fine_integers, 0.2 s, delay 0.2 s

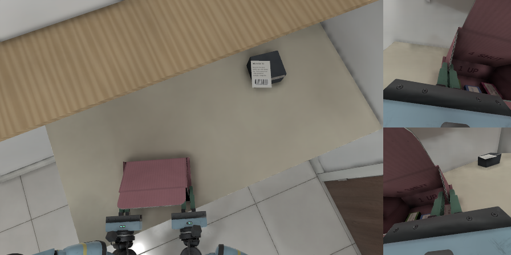R 556 -107 123, 99 2 -15, 2 -100 -1, 14. L 555 107 102, 100 1 -7, 1 -100 1, 2. Base. Camera 538 -114 1069, 24 -2 -97, -4 -100 1
55645,-10732,12331,-23658,-103,-20333,1414,55519,10696,10194,-23006,-234,-21349,209,0,0,0

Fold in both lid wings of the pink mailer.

49733,-13866,16087,-24701,-1107,-19451,1414,55528,10789,10074,-23043,-229,-21310,0,6,8,1
